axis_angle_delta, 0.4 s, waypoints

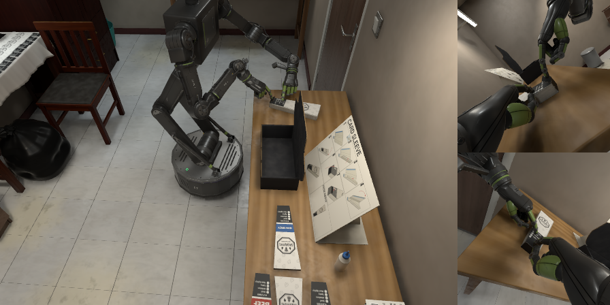R 372 -42 843, 7 1 -100, 100 2 7, 0, tips 33 78 94, 29 111 121, 5 40 64, -10 37 59, -22 37 54. L 502 40 805, 5 -49 -87, -10 86 -49, 0, tips 33 -78 95, 29 -112 121, 5 -40 64, -10 -38 59, -22 -38 54. Base. Camera 666 -1369 1901, -23 63 -74, 95 31 -3

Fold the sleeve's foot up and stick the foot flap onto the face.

right position: 1.1 -0.1 0.2; rotation: -0.01 1.00 0.01 11.5; thumb: 0.0 0.0 0.1; index: 0.0 -0.2 0.1; middle: 0.0 0.0 0.0; ring: 0.0 0.0 0.0; little: 0.0 0.0 0.0
left position: -0.1 0.4 -1.1; rotation: 1.00 0.02 0.04 2.4; index: -0.3 2.8 0.5; middle: 0.0 0.0 0.0; ring: 0.0 0.0 0.0; little: 0.0 0.0 0.0
base: 0.0 0.0 0.0
